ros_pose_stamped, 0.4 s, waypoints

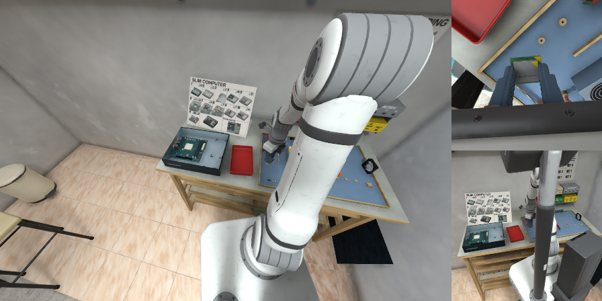R 414 -124 958, -1 0 -100, 57 -82 0, 29. Base. Camera 0 141 1536, 64 -8 -76, -12 -99 0
pose: {position: {x: 0.4138, y: -0.1244, z: 0.9577}, orientation: {x: 0.955, y: 0.296, z: -0.004, w: 0.000}}
gripper: {position: 0.0289}
base: {forward: 0.0000, left: 0.0000, turn_left: 0.000}

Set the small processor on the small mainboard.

pose: {position: {x: 0.4556, y: -0.0417, z: 0.9564}, orientation: {x: 0.844, y: 0.537, z: -0.003, w: -0.004}}
gripper: {position: 0.0007}
